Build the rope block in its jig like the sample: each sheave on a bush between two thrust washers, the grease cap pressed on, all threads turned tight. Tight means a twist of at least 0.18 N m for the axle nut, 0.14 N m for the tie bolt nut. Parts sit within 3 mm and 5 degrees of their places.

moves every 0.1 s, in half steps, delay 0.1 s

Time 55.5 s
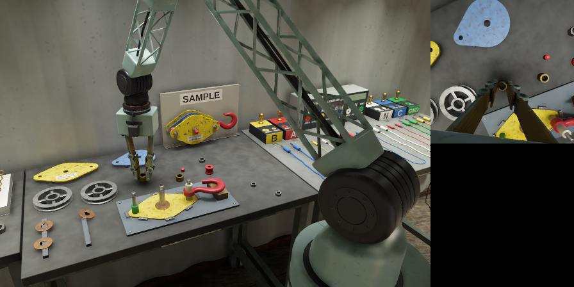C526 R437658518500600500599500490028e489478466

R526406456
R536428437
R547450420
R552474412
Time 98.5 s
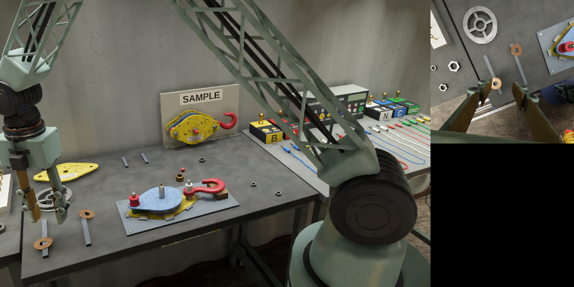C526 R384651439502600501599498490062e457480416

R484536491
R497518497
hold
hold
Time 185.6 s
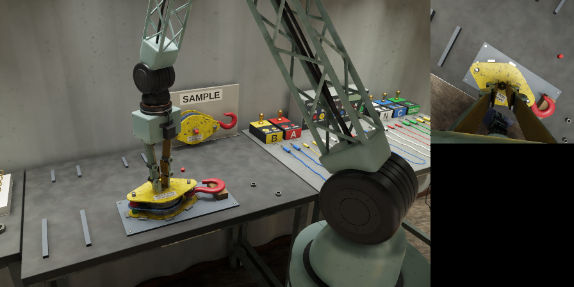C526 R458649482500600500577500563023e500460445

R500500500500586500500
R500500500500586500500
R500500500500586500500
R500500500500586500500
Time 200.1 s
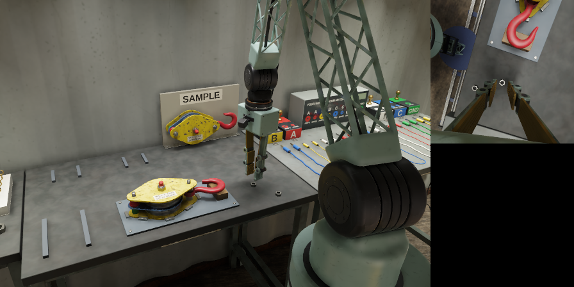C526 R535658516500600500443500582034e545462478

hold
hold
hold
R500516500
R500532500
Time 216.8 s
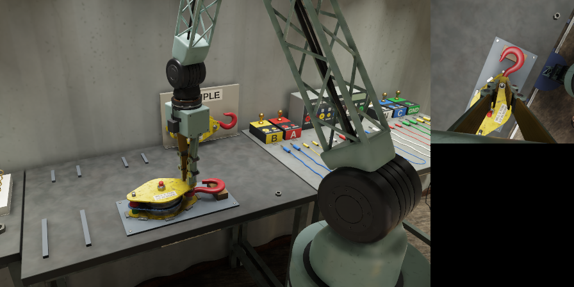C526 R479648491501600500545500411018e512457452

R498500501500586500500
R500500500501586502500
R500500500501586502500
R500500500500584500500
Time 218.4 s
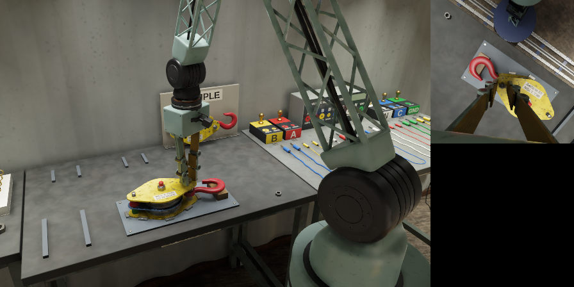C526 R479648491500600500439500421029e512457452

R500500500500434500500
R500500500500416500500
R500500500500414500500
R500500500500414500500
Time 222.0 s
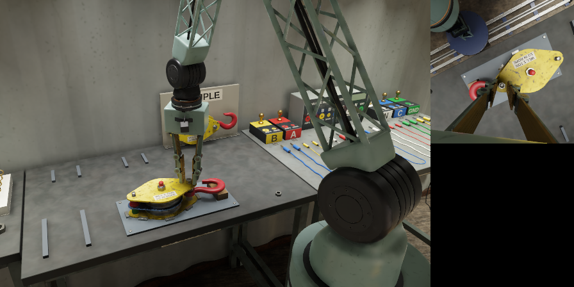C526 R479648491500600500401500517029e512457452

hold
R502500499500502500478
hold
R500500500500500500500
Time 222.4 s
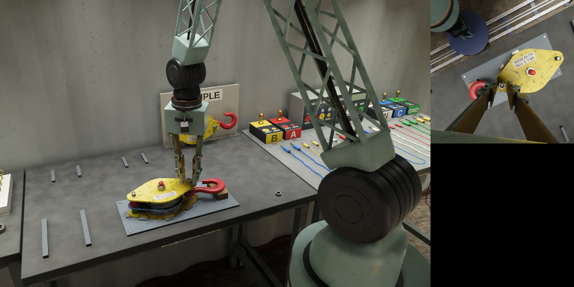C526 R479648491500600500402500518029e512457452

hold
hold
hold
R500500500500516500500
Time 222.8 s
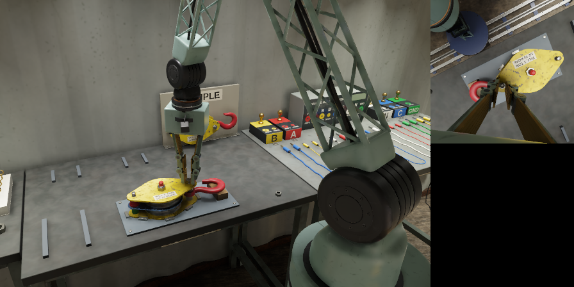C526 R479648491500600500402500518018e512457452

R500500500500548500500
R500500500500574500500
R498500501500584500500
R498500501500586500500
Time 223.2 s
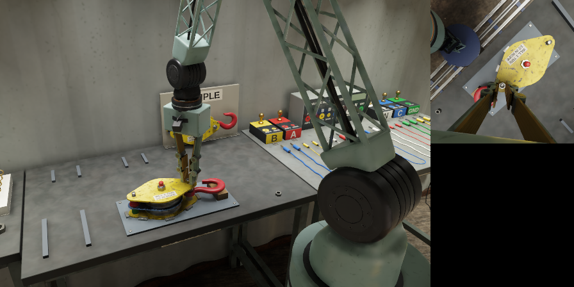C526 R479648491500600500424500565018e512457452

R498500501500586500500
R498500501500586500500
R498500501500586500500
R498500501500586500500
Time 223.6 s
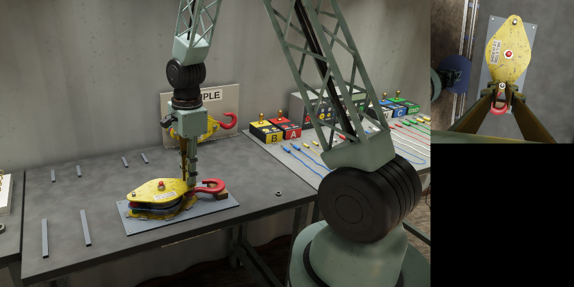C526 R479648491500600500469500595018e512457452

R498500501500586500500
R498500501500584500500
R498500501500584500500
R498500501500586500500
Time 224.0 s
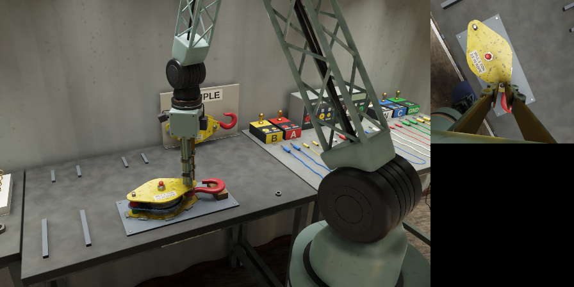C526 R479648491500600500530500595018e512457452

R498500501500586500500
R498500501500586500500
R498500501500586500500
R499500503500586500500
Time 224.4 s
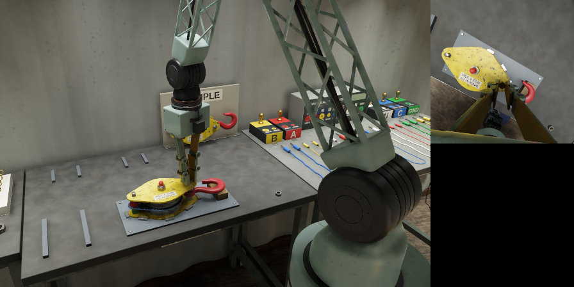C526 R479648491500600500580500560018e512457452

R499500503500586500500
R499500503500586500500
R498500501500586500500
R499500503500584500500
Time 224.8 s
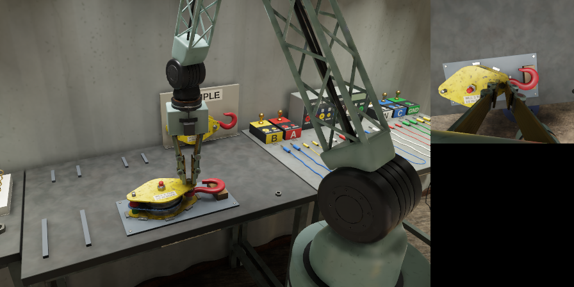C526 R479648491500600500600500501018e512457453

R499500503502584499500
R499500503502586499500
R499500503500586500500
R501500502501586502500
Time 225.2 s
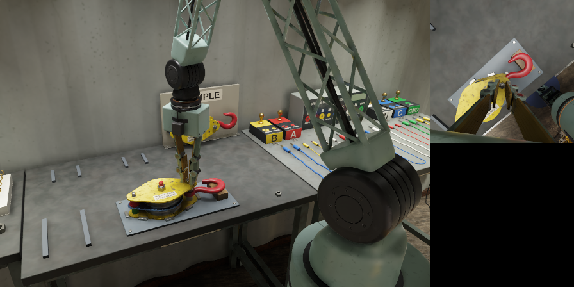C526 R479648491501600500582499443018e512457452

R501500502501586502500
R501500502502586499500
R501500502500586500500
R500500500500586500500
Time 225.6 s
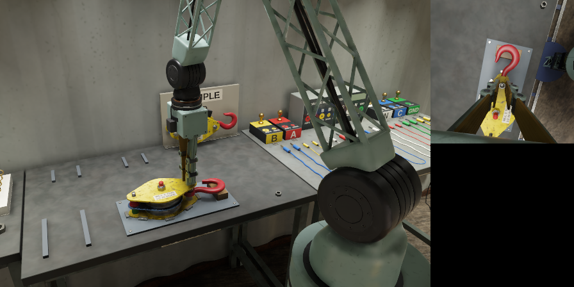C526 R479648491500600500534500406018e512457453

R501500502500586500500
R500500500500586500500
R500500500500586500500
R500500500500586500500
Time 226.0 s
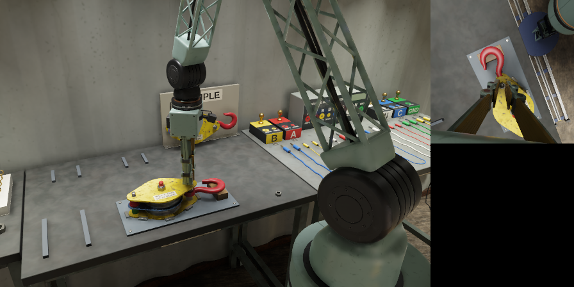C526 R479648491500600500472500404018e512457453

R500500500500584500500
R500500500500558500500
hold
R500500500500504500500
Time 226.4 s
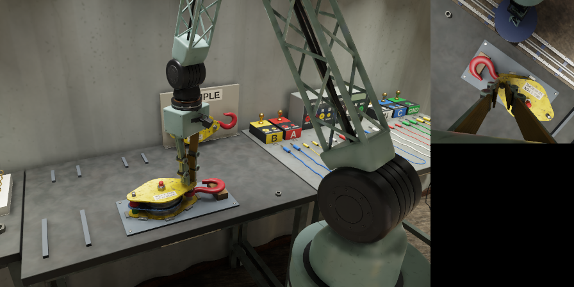C526 R479649491500600500436500423018e512457453

hold
hold
R500500500500500500511
hold
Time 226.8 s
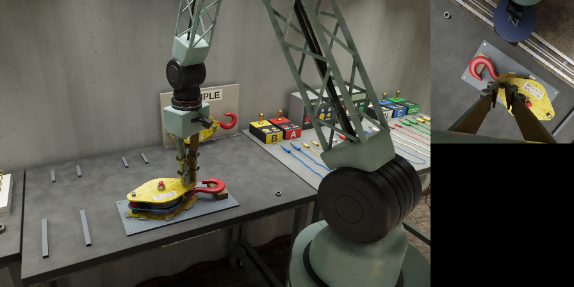C526 R479649491500600500436500423018e512457453

hold
hold
R500500500500498500500
R500500500500472500500
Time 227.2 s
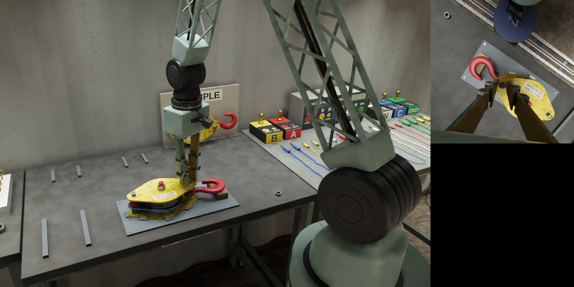C526 R479648491500600500436500423029e512457453

R500500500500438500500
R500500500500418500500
R500500500500414500500
R500500500500414500500
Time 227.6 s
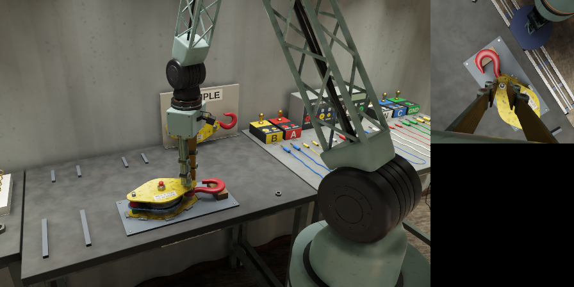C526 R479648491500600500490500400029e512457453

R500500500500414500500
R500500500500414500500
R500500500500414500500
R500500500500416500500
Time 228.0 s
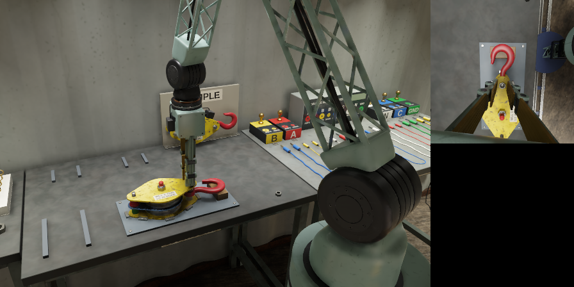C526 R479648491500600500544500410029e512457452

R500500500500416500500
R500500500500414500500
R500500500500414500500
R500500500500414500500
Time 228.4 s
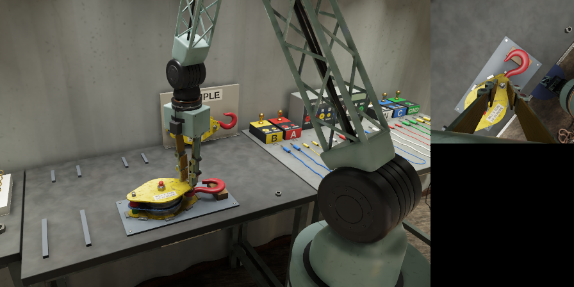C526 R479648491500600500588500452029e512457453

R500500500500414500500
R500500500500414500500
R500500500500416500500
R500500500500416500500
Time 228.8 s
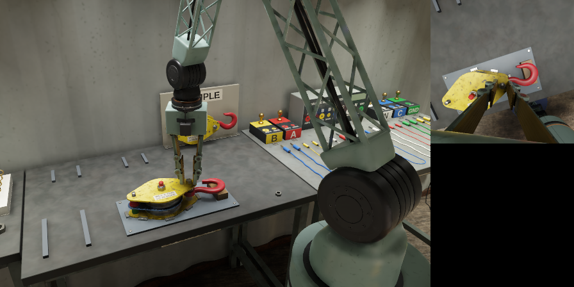C526 R479648491500600500599500512029e512457453

R500500500500414500500
R500500500500414500500
R500500500500414500500
R500500500500414500500
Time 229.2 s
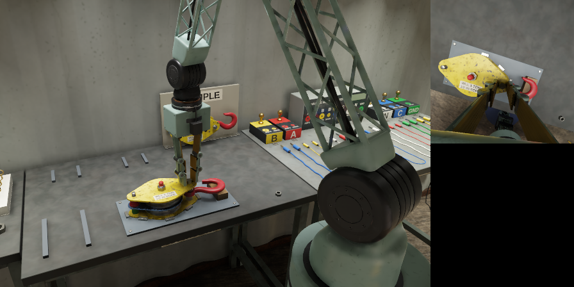C526 R479648491500600500568500574029e512457453

R500500500502414499500
R500500500502416499500
R500500500500416500500
R501500502500414500500
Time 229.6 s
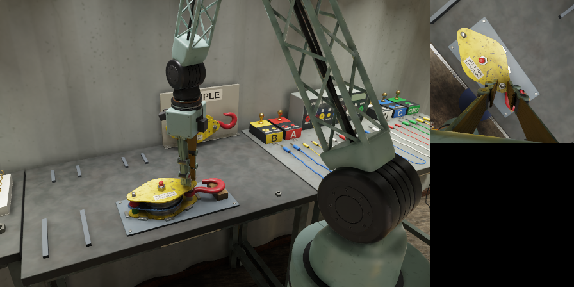C526 R479648491500600500520500598029e512457452

R501500502500414500500
R500500500500414500500
R500500500500414500500
R500500500500414500500
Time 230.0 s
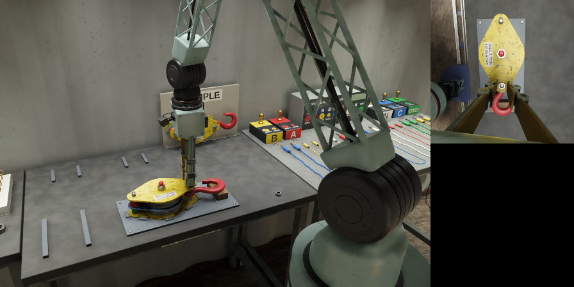C526 R479649491500600500459500591029e512457453

R499500498500416500500
R500500500500416500500
R500500500500414500500
R500500500500414500500
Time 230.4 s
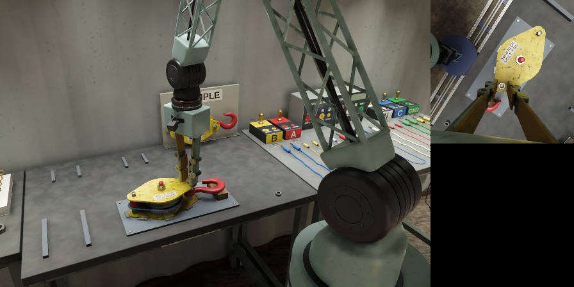C526 R479648491500600500413500550029e512457453

R500500500500424500500
R500500500500456500500
hold
hold
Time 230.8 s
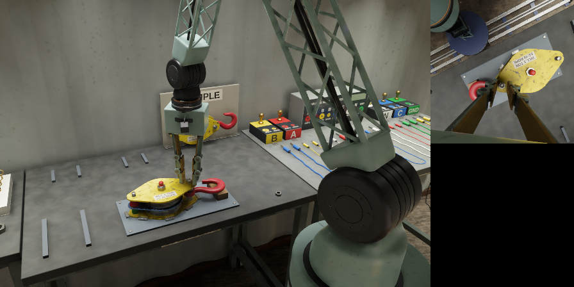C526 R479648491500600500401500517029e512457453

R500500500500502500478
hold
hold
hold
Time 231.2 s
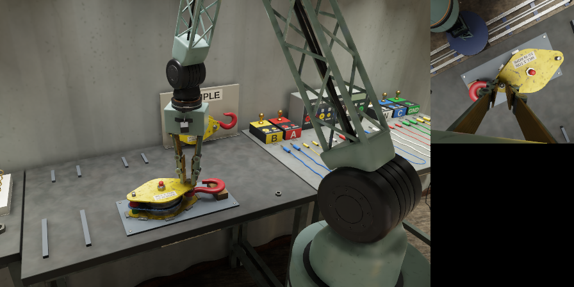C526 R479648491500600500402500518019e512457453

hold
hold
hold
R500500500500524500500
R500500500500558500500
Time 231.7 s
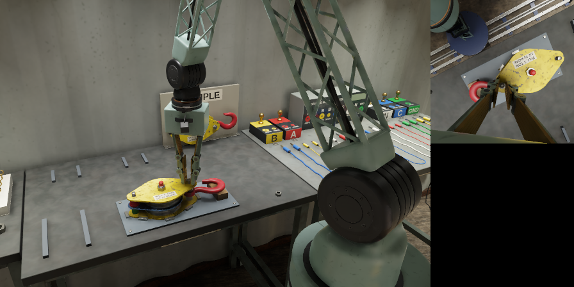C526 R479649491500600500403500523018e512457453

R500500500500580500500
R498500501500586500500
R498500501500586500500
R498500501500586500500
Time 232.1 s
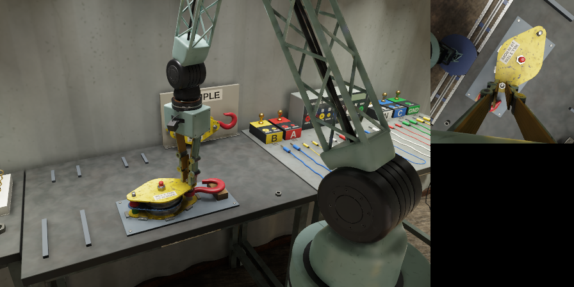C526 R479649491500600500433500574018e512457453

R498500501500584500500
R498500501500584500500
R498500501500586500500
R498500501500586500500
